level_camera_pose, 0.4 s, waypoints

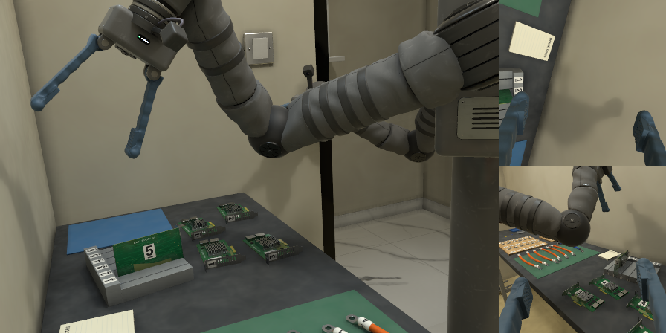R 100 152 1072, -37 7 -93, -92 -12 36, 124. L -229 78 614, -56 80 -20, -69 -59 -41, 124. Camera 376, -2 24 97, 100 8 0
R525538518463507407408488536124 L443519404444580480431441459124

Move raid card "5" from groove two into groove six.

L443543424459589479415470543124
